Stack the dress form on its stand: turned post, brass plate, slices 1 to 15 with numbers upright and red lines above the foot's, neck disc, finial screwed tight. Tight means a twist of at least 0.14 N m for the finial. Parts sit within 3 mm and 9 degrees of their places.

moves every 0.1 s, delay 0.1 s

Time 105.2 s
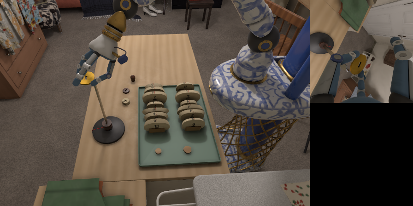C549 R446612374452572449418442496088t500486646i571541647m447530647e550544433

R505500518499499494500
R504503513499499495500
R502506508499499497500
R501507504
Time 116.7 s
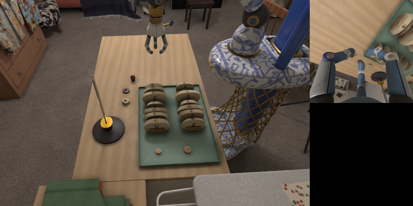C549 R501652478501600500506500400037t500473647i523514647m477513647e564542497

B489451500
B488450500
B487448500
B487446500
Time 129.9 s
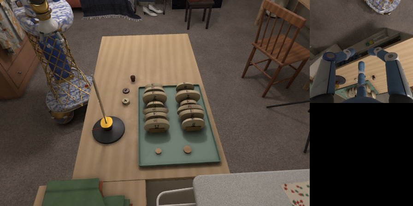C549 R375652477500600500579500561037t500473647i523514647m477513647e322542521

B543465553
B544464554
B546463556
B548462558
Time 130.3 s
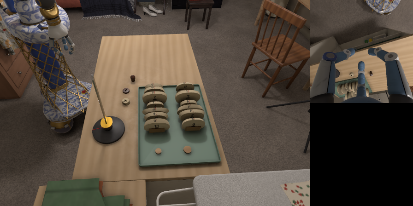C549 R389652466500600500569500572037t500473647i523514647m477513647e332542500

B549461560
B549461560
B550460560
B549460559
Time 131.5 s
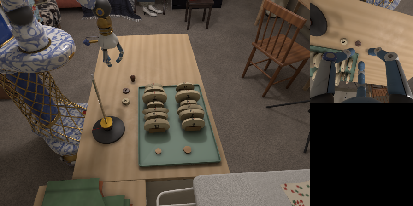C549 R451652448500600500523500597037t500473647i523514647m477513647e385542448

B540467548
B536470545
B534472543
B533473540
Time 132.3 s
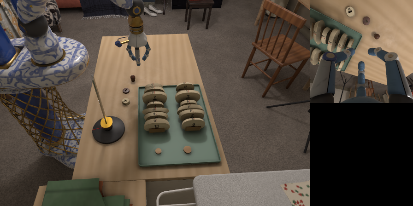C549 R481652451499600500499500600037t500473647i523514647m477513647e417542435

B517486522
B513489517
B510491512
B507494508
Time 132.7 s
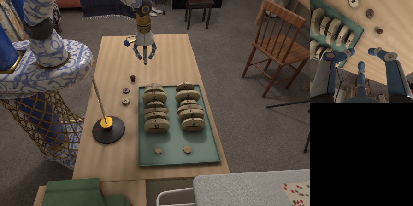C549 R488652452500600500493500600037t500473647i523514647m477513647e424542433

B503497504
hold
hold
hold
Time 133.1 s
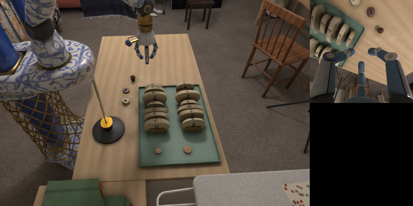C549 R488652453500600500492500600037t500473647i523514647m477513647e425542433

hold
hold
R507501495500500499500
R517504490
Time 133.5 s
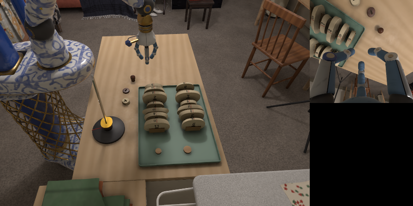C549 R490652451500600500492500600037t500473647i523514647m477513647e426542432

R530507482500501498500
R542509476500501496500
R548510473500501495500
R551510470500501495500
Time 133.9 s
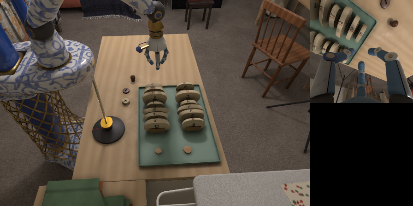C549 R506656442504600500493500600037t500473647i523514647m477513647e435551428

R552511470500501495500
R551512470500501494500
R548513472500501494500
R542515475499501495500
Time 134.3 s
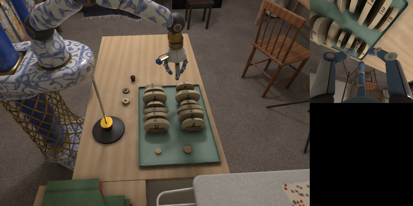C549 R530662428511599501495500600037t500473647i523514647m477513647e446568424

R531519483499501496500
R518520491
R508516496
R503510498
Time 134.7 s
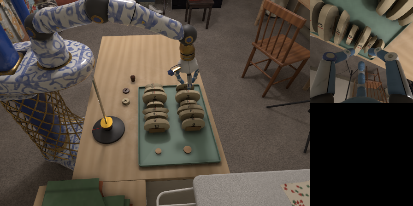C549 R537669424513599500495500600037t500473647i523514647m477513647e452580424

hold
R500500500500500499500
hold
hold
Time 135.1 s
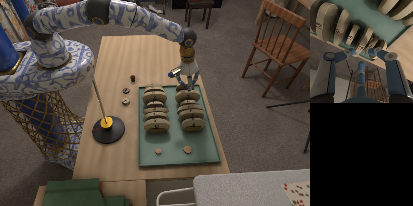C549 R537670424514599500495500600037t500473647i523514647m477513647e452580424

hold
hold
R499500501
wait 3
R500504501
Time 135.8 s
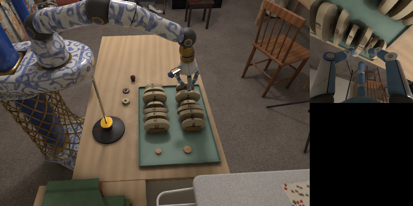C549 R537670425514599500495500600037t500473647i523514647m477513647e452580424

R500509501
R500514501
R501516501
R500516501
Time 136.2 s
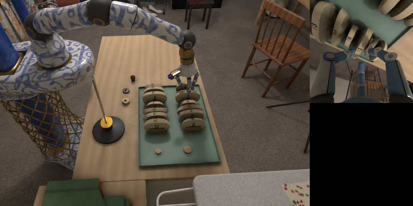C549 R537675425514599500495500600037t500473647i523514647m477513647e453583424

R500514500
R500510500
R500507500
hold
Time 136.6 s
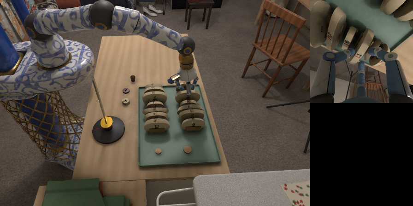C549 R537680425514599500495500600037t500473647i523514647m477513647e454585424

hold
hold
Rt500506500i495497500m505497500
Rt500511500m509495500
Rt500505500i495497500m505497500
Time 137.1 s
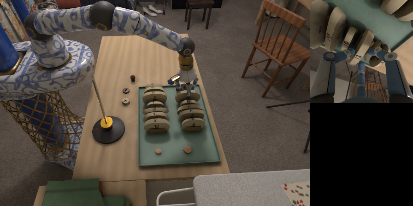C549 R537681425514599500495500600029t500478647i520512647m480511647e454585424

Rt500501500i495497500m505497500
Rt500502499i498498499m502499499
Rt500515494i485491491m516490491
Rt500526486i473484480m529483479
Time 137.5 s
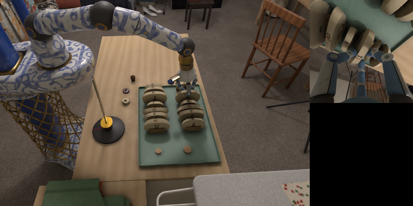C549 R537681425514599500495500600023t500479647i516510647m484510647e454585424

Rt500531481i467481473m533480472
R500497500i476482480m525481478
R500493501t500527484i482483485m519482483
R499484501t500526485i484483486m517482484
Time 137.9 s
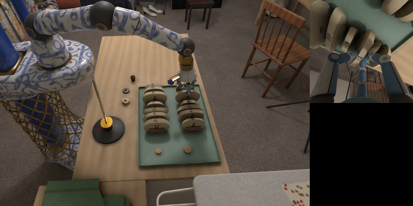C549 R537680425514599500495501600008t500483645i506508641m494508642e454585424

R498473501500501500500t500525485i485483487m516482485
R492465503502505503500t500525486i487484488m515483486
R484462506504512506500t500524486i488484489m514483487
R475464508506519509500t500524487i489484490m513483488
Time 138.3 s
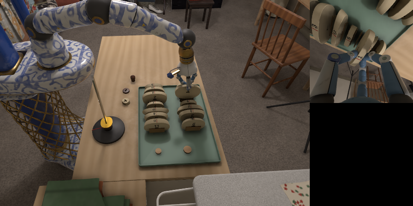C549 R535668426511599501501499600008t500483646i506507642m494508642e451576425

R467468510508524512500i490484490m512483489
R463471511509528514500t500523487m511483489
R461472511510530515500i491485491m510483490
R461473511510530516500t500523487i493485492m509484490
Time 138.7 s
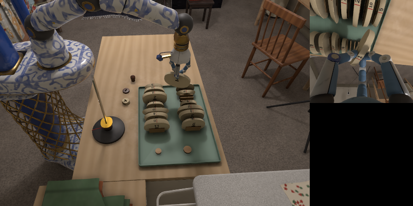C549 R518653432495599513544491589008t500482646i507507642m494507643e444564424

R461474509510529516500t500522488i494485493m508484492e483483490
R463476508510529516500i495485494m507484492
R463477506510530516500
R463478504510530516500i496486494m506484492
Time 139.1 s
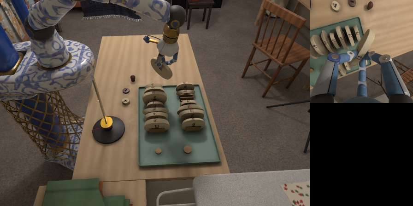C549 R502642436484594531580494560009t500482646i507507643m494507643e435555421

R464478503510529515500t500522488m505484493
R465479501511529515500i497486495m504484494
R466480499511529515500t500521488i498486495m503485494
R466482497512529515500
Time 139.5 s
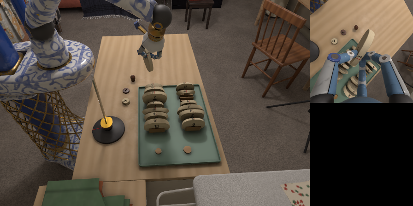C549 R487633437484584551598507520009t500482646i507507643m493507643e424547418

R466483495512529515500i500486496m502485494
R467484493512528515500m502485495
R468485491513528515500t500523488i499486496
R468487489514529514500t500523487m502484494
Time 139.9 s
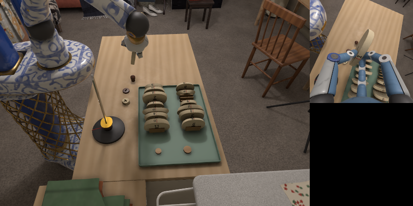C549 R473625435494571570594528480009t500481646i508506643m493506643e411540417

R469488487514529514500
R469489485515528514500
R470489484516528513500
R471491482516527512500
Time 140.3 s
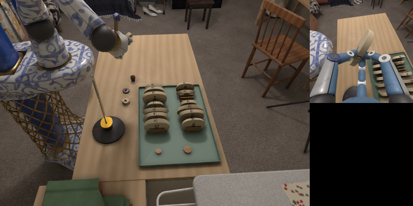C549 R460620430515555582571552452009t500481646i508506643m493506643e400535417

R470492481516527511500
R471493479517527510500
R472494477518526509500m502485495
R473495476518526508500
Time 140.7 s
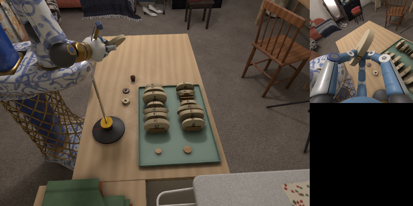C549 R448616420543538582539574445009t500481646i508506643m493506643e391533417

R473496475519526507500
R473496474519525506500
R474497473520525505500
R475498472520526504500e480505487
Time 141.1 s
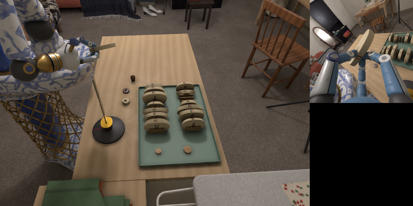C549 R438614410568523570514589457009t500481646i508506643m493506643e384534413

R475499470520526502500
R475499470520526500500i500487496m501485495
R477499471520525499500
R487499476517521499500
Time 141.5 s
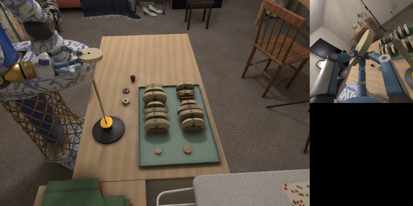C549 R427613395592505538499599487009t500481646i508506643m493506643e375537407

R500501484513516499500
R514502493508510499500
R524503502
R525502505
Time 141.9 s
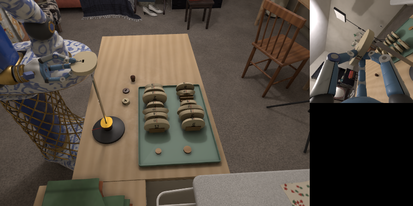C549 R430613390597500523500600501009t500481646i508506643m493506643e376538406

R518501504
R510501503500501500500
R504500502
hold
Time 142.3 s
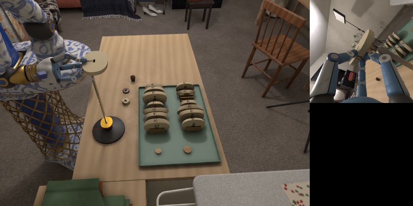C549 R437614392597500523500600501009t500481646i508506643m493506643e378538406

hold
hold
R500500497
R499501492
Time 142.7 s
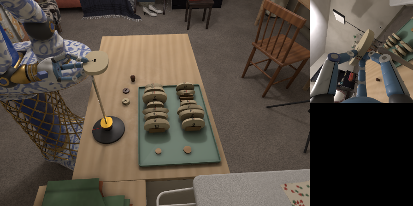C549 R437614391597500523500600501009t500481646i508506643m493506643e378538406

R497502486
R496502482501500499500
R496503482
R496504485501500499500
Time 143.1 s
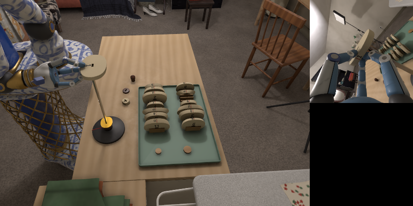C549 R435615384597499523500600502009t500481646i508506643m493506643e378540402

R498506491
R499507495
R500507498
R500506500
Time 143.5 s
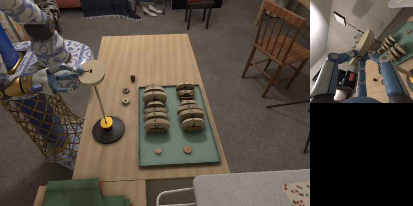C549 R435618381597499523501600502009t500481646i508506643m493506643e377543398

R500505500
R500504500
hold
hold
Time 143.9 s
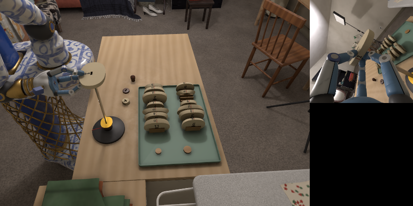C549 R435620382597499523501600502009t500481646i508506643m493506643e377545397

hold
R500502500
R500507500
R500517500
R500528500e496521479
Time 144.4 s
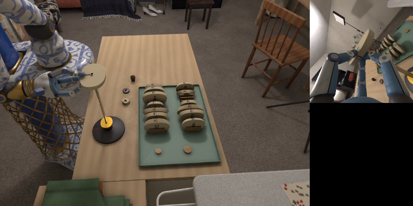C549 R435623382597499523501600502009t500481646i508506643m493506643e377547393

R500539500
R500547501
R500552501
R500553501
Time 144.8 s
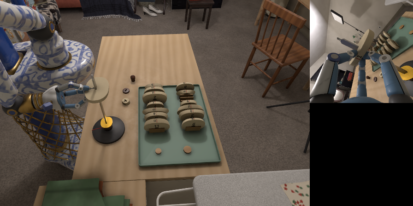C549 R435643382597498523502600502009t500481646i508506643m493506643e376564380

R500552500
R501552500
R501552500
R500549501
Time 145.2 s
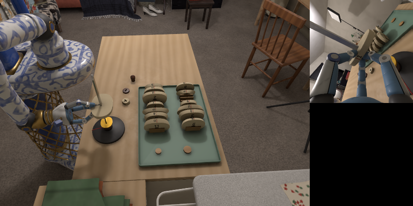C549 R435669382597498524502600502009t500481646i508506643m493506643e376586370

R500540501
R500530500
R500519500
R500509500
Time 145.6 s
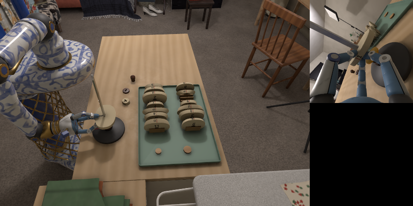C549 R435681382597498524501600502009t500481646i508506643m493506643e376600367

hold
hold
hold
Rt500513494i498495498m503495498
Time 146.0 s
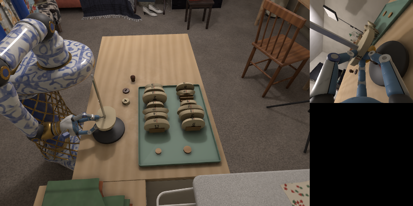C549 R435681382597499523501600502009t500481646i508506643m493506643e376600367

Rt500501500i499500500m501500500
Rt500499500i501500500m499500500
Rt500498500i502500500m498500500
Rt500499499i503500500m497500500
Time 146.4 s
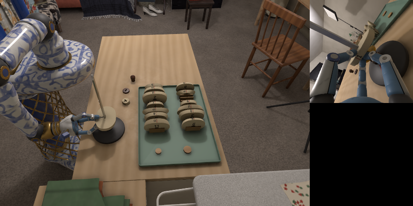C549 R435681382597499523501600502013t500478647i508508643m493508643e376600367

Rt500499499i504501500m496501500
Rt500494499i512505502m487505502
Rt500493499i515506503m483506502
Rt500495500i511504503m487504502
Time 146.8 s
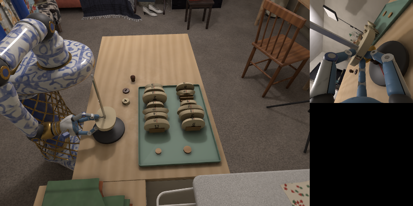C549 R435681382597499523501600502029t500473646i517511644m483512645e376600367

Rt500500501m494502502
R499500500
R497500499
R493500498t500501500
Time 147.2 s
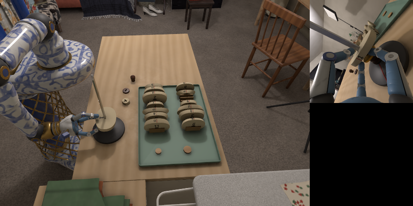C549 R434681382597499523501600502038t500473647i523513646m477514647e376600367

R488500498
R484499496499499500500
R481497493498498500500
R486491489493494500500
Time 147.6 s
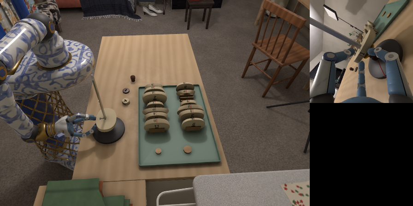C549 R428680380597499525501600501037t500473647i523513646m477514647e373600367

R496483484487487500500
R508477481481482500500
R518474479477478499500
R523472480475476497500
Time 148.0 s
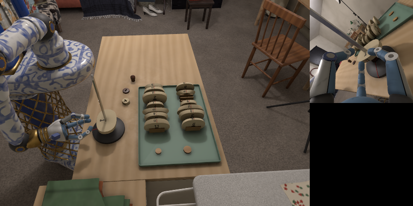C549 R429671373587509548504597474037t500473647i523513646m477514647e380589369

R524473482476476496500
R523474485476476495500
R523476488477476493500
R523478491478475492500
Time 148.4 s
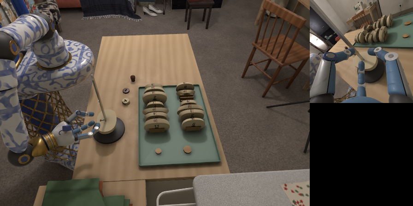C549 R440660366563527573530578445037t500473647i523513646m477514647e391582372

R524480493478474491500
R524483497479474491500
R523484500480474490500
R523486503481474489500
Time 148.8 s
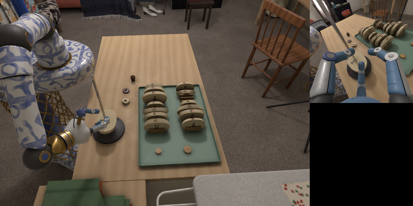C549 R448653365540542581559556442037t500473647i523513646m477514647e402579376

R523489507482473488500
R523491510482473488500
R523493513483473488500
R523494516484472487500
